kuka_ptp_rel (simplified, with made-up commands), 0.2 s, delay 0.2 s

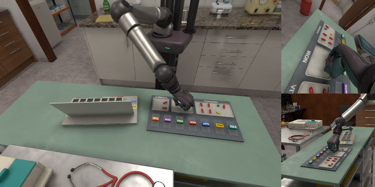R joints 13 73 56 93 -32 29 -60, 459 308 823, 0 0 -100, -17 99 0, 0, tips 17 35 106, 19 56 107, 7 44 67, -10 41 60, -21 40 54. Torso joints 705. Base. Camera 988 385 1414, -61 -38 -69, -50 87 -4

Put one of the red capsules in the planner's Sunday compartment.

PTP_REL {A1 6.20, A2 -1.35, A3 0.07, A4 2.33, A5 0.76, A6 -0.55, A7 -0.71}
GRIP(0.2)
